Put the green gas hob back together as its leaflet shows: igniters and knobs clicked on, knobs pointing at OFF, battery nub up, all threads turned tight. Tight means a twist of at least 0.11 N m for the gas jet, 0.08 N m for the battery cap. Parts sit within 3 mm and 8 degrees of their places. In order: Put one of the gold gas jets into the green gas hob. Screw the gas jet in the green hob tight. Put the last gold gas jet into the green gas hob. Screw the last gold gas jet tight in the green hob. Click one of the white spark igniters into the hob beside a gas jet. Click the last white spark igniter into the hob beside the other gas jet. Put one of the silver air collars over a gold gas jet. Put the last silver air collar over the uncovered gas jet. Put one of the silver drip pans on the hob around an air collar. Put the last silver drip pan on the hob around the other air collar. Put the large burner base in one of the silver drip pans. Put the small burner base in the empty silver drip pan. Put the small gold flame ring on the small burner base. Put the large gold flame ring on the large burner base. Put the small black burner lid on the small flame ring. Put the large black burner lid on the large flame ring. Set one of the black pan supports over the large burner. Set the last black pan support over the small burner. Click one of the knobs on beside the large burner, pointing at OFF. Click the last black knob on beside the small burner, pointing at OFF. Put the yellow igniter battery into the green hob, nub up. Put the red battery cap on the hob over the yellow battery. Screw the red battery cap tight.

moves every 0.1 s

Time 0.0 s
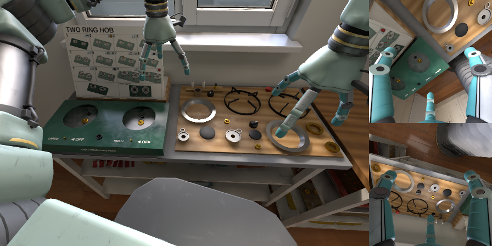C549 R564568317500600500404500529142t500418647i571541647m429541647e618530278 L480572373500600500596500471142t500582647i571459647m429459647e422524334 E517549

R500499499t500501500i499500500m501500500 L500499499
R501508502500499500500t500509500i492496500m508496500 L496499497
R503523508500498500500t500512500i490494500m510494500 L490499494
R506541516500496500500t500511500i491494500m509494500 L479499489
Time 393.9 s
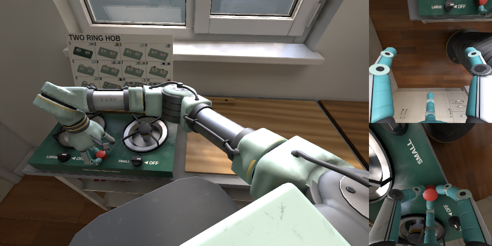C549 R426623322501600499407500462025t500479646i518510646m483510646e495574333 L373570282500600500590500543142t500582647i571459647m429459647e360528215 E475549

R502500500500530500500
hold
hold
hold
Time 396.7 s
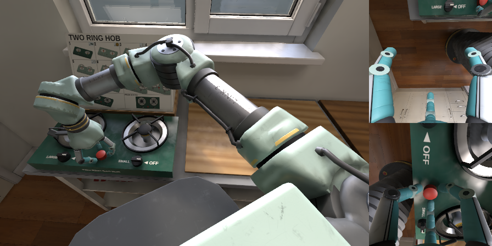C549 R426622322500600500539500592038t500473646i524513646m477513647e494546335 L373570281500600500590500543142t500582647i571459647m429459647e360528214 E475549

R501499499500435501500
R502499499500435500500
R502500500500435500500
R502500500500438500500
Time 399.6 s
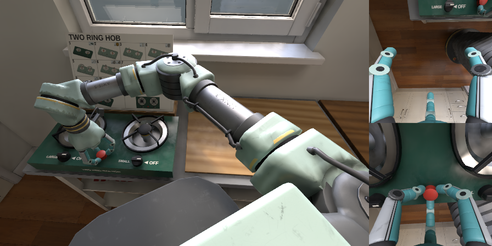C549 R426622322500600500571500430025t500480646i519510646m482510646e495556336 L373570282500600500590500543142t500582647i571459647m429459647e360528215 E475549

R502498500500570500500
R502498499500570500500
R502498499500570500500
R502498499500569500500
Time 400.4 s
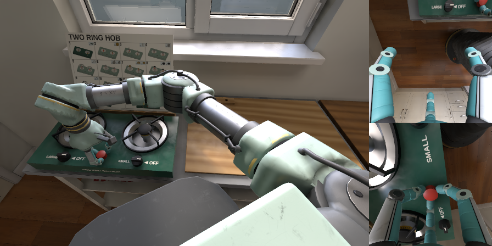C549 R426623322500600500420500440025t500480646i519511646m482510646e496567335 L373570281500600500590500543142t500582647i571459647m429459647e360528214 E475549

R502498499500569500500
R501498499500566500500
R501498499500546500500e497514494
hold
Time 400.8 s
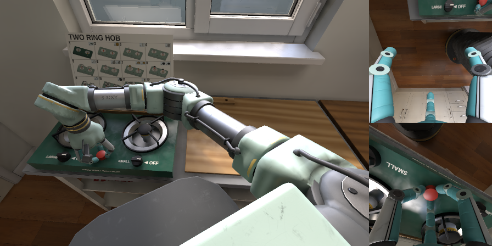C549 R426623322500600499401500514025t500480646i519511646m483510646e496573333 L373570281500600500590500543142t500582647i571459647m429459647e360528214 E475549

hold
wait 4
R501497499
Ri484493492
hold
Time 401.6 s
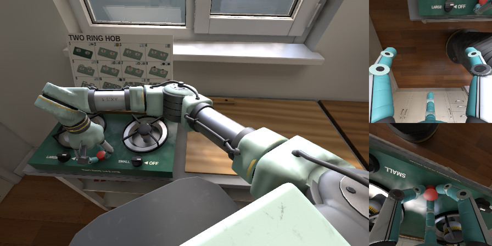C549 R426623322500600499402500519025t500480646i519511646m483510646e495574333 L373571281500600500590500543142t500582647i571459647m429459647e360529214 E475549

R501497498
hold
hold
R501496499500499500500t500506497i492496497m509495496
R501496499500495500500t500499500i500499500m501500500
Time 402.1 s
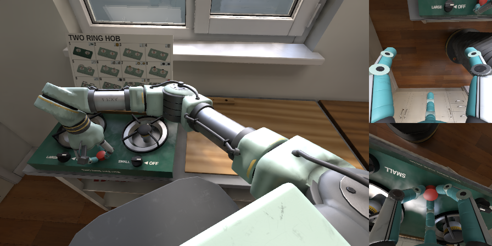C549 R426623322500600499402500519026t500480646i519511646m482510647e495574333 L373571281500600500590500543142t500582647i571459647m429459647e360529214 E475549

R501495499500477500500t500499500i501501500m499501500
R501496499500457500500t500498500i502501500m498502500
R501497499500443501500t500497499i503502499m498502499
R501498499500438501500t500496499i503502500m497503499
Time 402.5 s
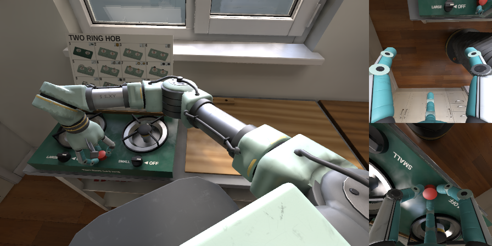C549 R426622322500600500403500476032t500476646i521512646m479512647e495570334 L373571281500600500590500543142t500582647i571459647m429459647e360529214 E475549

R502498500500436500500t500496500
R502499500500435500500t500498501i502501501
R502499500500435500500
R501499500500435500500e498488500
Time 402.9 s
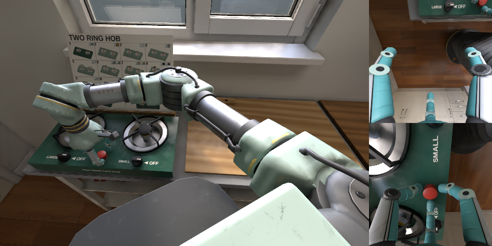C549 R426622322500600500450500414038t500472647i523514647m477514646e495563335 L373571281500600500590500543142t500582647i571459647m429459647e360529214 E475549

R501498499500435500500
R501498499500436500500
R502498499500436500500
R502499499500436500500
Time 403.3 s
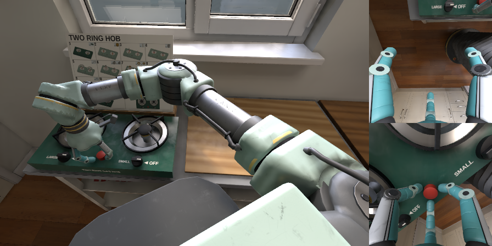C549 R426622322501600500527500404038t500473647i523514647m476514646e495558336 L373571281500600500590500543142t500582647i571459647m429459647e360529214 E475549

R502499499500435500500
R501499499500435500500
R501499500499435500500
R501499500499435500500e497493498
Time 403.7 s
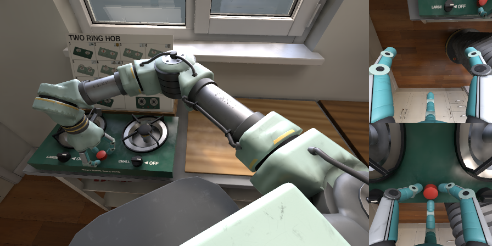C549 R426622322501600501588500453038t500473647i523514647m476514646e494553335 L373571281500600500590500543142t500582647i571459647m429459647e360529214 E475549

R502499500500435500500
R502500499500439501500
R502499499500458501500
R501499499500479500500
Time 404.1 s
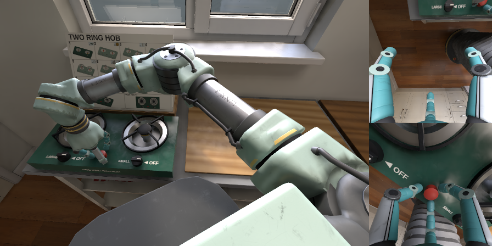C549 R426622322500600500597500524038t500473647i523514647m476514646e494550335 L373570281500600500590500543142t500582647i571459647m429459647e360528214 E475549

hold
hold
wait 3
R502499500
hold
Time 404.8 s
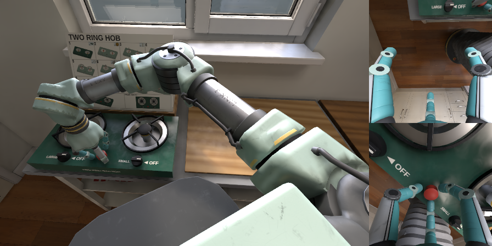C549 R426622322500600501596499528038t500473647i523514647m476514646e494550335 L373570281500600500590500543142t500582647i571459647m429459647e360528215 E475549

hold
R502499500500501501500t500506500i496497500m504498500
R502499500500503501500
R502499499500504500500t500506500i495497500m504498500
R501499499500507500500t500501500i495498500m504497500
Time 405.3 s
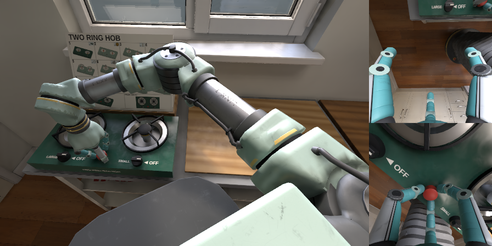C549 R426622322500600500597500526030t500477647i520511647m480512646e495550335 L373570281500600500590500543142t500582647i571459647m429459647e360528214 E475549

R502499499500523500500i495498500
R502499500500543500500t500502499i498499499m500499500
R502499500500560500500t500509497i491495496m507495497
R501499500500567500500t500515494i484491491m515491492
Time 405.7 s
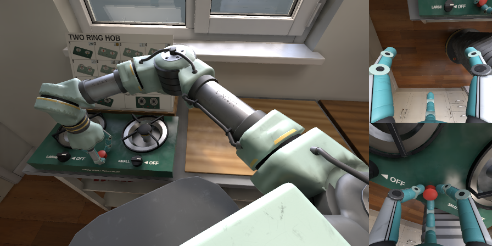C549 R426622322500600500598500483027t500478647i518510647m481511647e495552335 L373570281500600500590500543142t500582647i571459647m429459647e360528214 E475549

R501499499500569501500t500519491i479489488m520488488e500518500
R502499499500570501500
R502499499500570500500t500516492
R502498499500567500500m518487489
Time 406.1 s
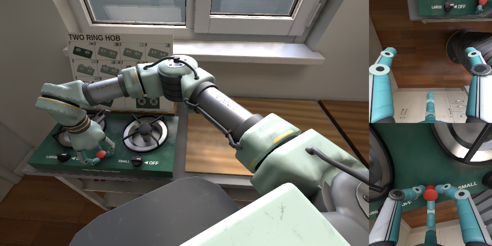C549 R426623322500600500551500414024t500480646i517509646m482512646e496558336 L373570281500600500590500543142t500582647i571459647m429459647e360528214 E475549

R501498499500554500500
R501498499500539500500
R501498499500528500500
R501498499500525500500
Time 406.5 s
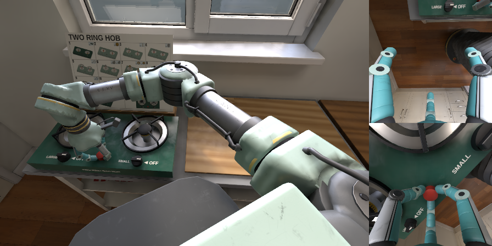C549 R426623322500600500496500400024t500480646i518509646m482512646e496561336 L373570281500600500590500543142t500582647i571459647m429459647e360528214 E475549

R501498499500524500500
R501498499500524500500
R501498499500524500500
R501498499500524500500
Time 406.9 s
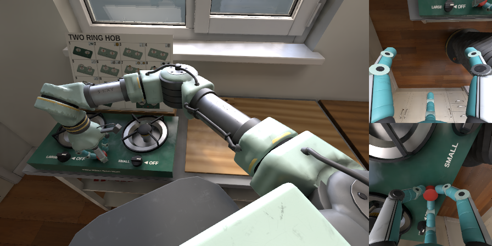C549 R426623322500600500467500406024t500480646i518509646m482512646e496562335 L373570281500600500590500543142t500582647i571459647m429459647e360528214 E475549

R501498499500523500500
R501498500500523500500i479491489m518486489
R501498500500524500500
R501498500500524500500
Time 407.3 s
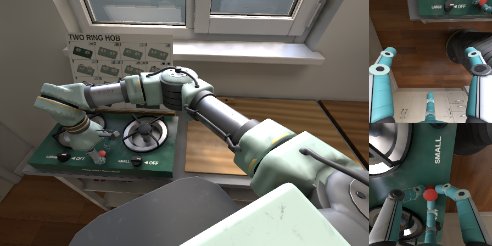C549 R426623322501600500441500419024t500480646i518509646m483512646e495564335 L373570281500600500590500543142t500582647i571459647m429459647e360528214 E475549

R501498500500524500500
R501498499500524500500i478492488m517485489e499510497
R501498499500524500500
R501498499500524500500
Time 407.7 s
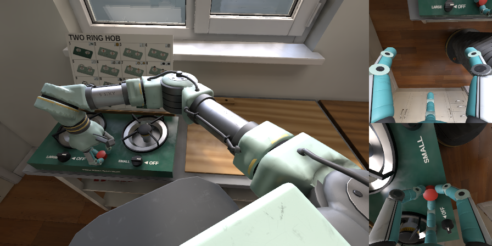C549 R426623322501600500420500440024t500480646i518509646m483512646e495568335 L373570281500600500590500543142t500582647i571459647m429459647e360528214 E475549

R501498500500524500500m516484489
R502498499500523500500i477494488m515483489
R502498499501517500500i476496488m513481490
hold
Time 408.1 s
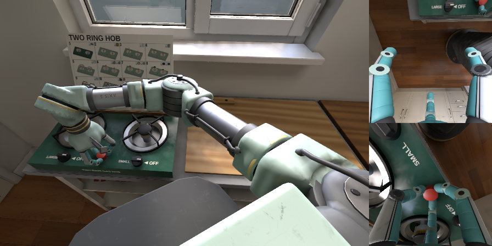C549 R426623322501600500407500464025t500480646i520506646m485515645e496569334 L373571281500600500590500543142t500582647i571459647m429459647e360529214 E475549

R502498499500503500500i474499488m512478489
hold
hold
Rt500508497i488497495m508490495
R501497499t500499500i500499500m501500500
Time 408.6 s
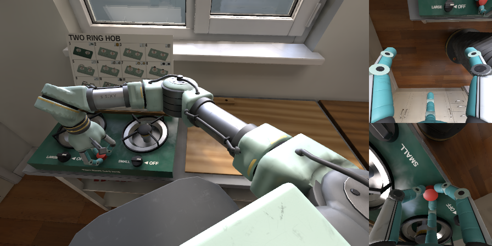C549 R426623322501600500406500465025t500480646i520506646m485515645e496570334 L373571281500600500590500543142t500582647i571459647m429459647e360528214 E475549

R501496500t500498500i501501500m499500500
R501493500t500498500i502502500m497500500
R502482500t500497500i502503500m496500500
R502468499t500492500i506506500m492502500
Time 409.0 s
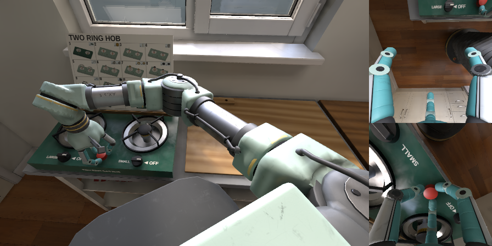C549 R426621322501600500406501466031t500477647i522507646m482516646e495568334 L373570281500600500590500543142t500582647i571459647m429459647e360528214 E475549

R505452498t500485500i512511500m485505501
R510442495t500483500i514512500m484506501
R522443488m488504500
R534452482i505505500m493502500
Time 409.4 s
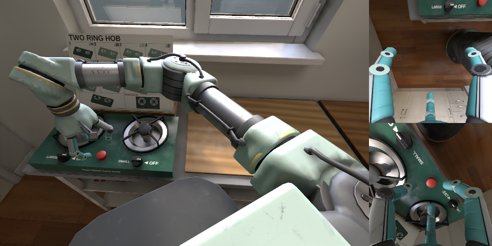C549 R429603320500600500406500466065t500459647i535519647m466521647e497556337 L373571281500600500590500543142t500582647i571459647m429459647e360529214 E475549

R543470478
R545485477
R540496479m499500500
R531500483
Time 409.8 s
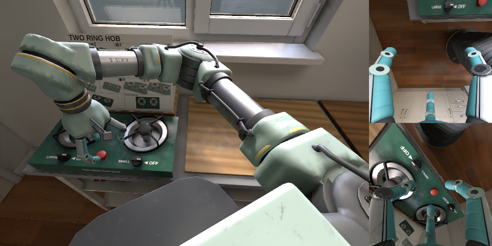C549 R444595313500600500406500466069t500457647i537521647m463522647e506553342 L373570282500600500590500543142t500582647i571459647m429459647e360529215 E475549

R519500490
hold
hold
hold
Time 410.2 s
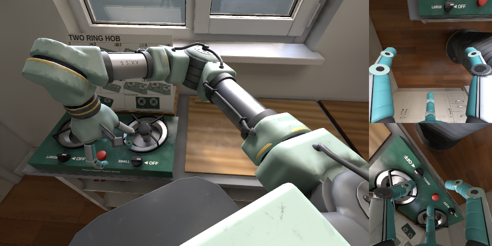C549 R448595310500600500406500466069t500457647i537521647m463522647e508554343 L373571281500600500590500543142t500582647i571459647m429459647e360529214 E475549

hold
hold
hold
hold
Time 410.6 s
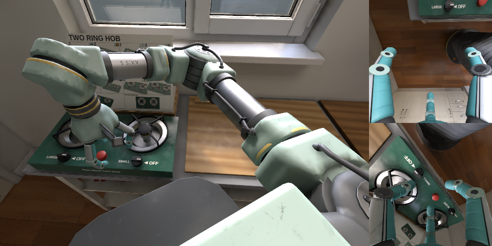C549 R448596310501600500406501466069t500457647i537521647m463522647e508554343 L373571281500600500590500543142t500582647i571459647m429459647e360529214 E475549

hold
hold
hold
hold
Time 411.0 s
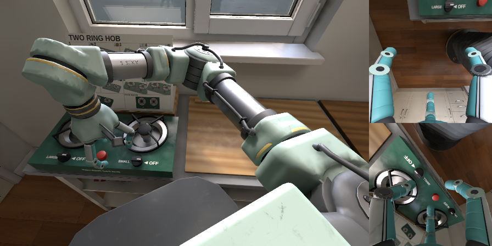C549 R448596310501600500406501466069t500457647i537521647m463522647e508554343 L373571281500600500590500543142t500582647i571459647m429459647e360529214 E475549

done
